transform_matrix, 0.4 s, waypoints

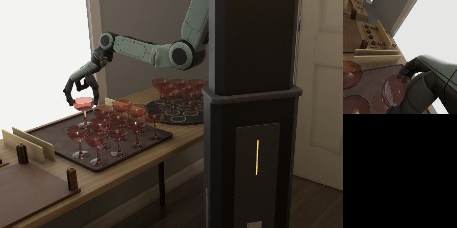R 458 465 955, 1 1 -100, 27 96 1, 75, tips 20 9 149, 31 103 150, 8 102 150, -13 49 69. Camera -1223 453 1509, 92 -19 -35, -21 -98 -3
matrix: -0.962 0.273 0.009 0.458 0.273 0.962 0.008 0.465 -0.006 0.010 -1.000 0.955; gripper: 0.075; thumb: 0.020 0.009 0.149; index: 0.031 0.103 0.150; middle: 0.008 0.102 0.150; ring: -0.013 0.049 0.069

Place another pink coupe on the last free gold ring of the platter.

matrix: -0.950 0.313 0.005 0.464 0.313 0.950 0.000 0.439 -0.005 0.002 -1.000 1.027; gripper: 0.060; thumb: 0.020 0.022 0.149; index: 0.030 0.098 0.150; middle: 0.008 0.094 0.149; ring: -0.013 0.051 0.067
